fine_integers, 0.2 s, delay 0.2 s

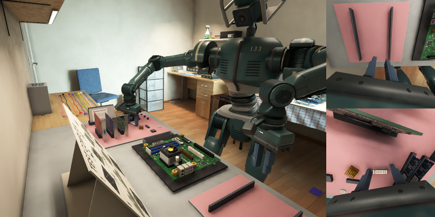R 350 -491 22, -13 -5 -99, 20 -98 3, 52. L 476 228 131, -1 1 -100, -52 -85 0, 24. Base. Camera 1000 319 443, -71 -63 -31, -66 75 1
35034,-49058,2197,30784,3064,-2026,5215,47603,22847,13098,-30201,8519,119,2379,0,0,0

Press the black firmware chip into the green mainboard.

34964,-49004,3169,30444,5366,-1733,5246,47621,22849,13103,-30201,8519,121,2379,-2,7,1
